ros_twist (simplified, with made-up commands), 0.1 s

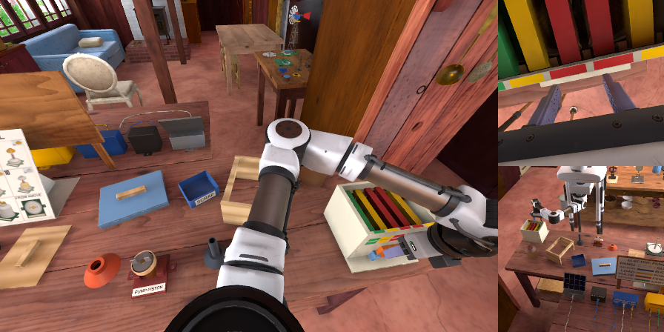R 384 -428 99, 22 -1 -98, -2 -100 0, 63. Base. Camera 250 -14 600, 70 -12 -70, -17 -99 0

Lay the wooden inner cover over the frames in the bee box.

twist: {linear: {x: -0.040, y: 0.000, z: 0.232}, angular: {x: 0.00, y: 0.00, z: 0.00}}
gripper: {position: 0.057}
cmd_vel: {linear: {x: 0.000, y: 0.000}, angular: {z: 0.00}}
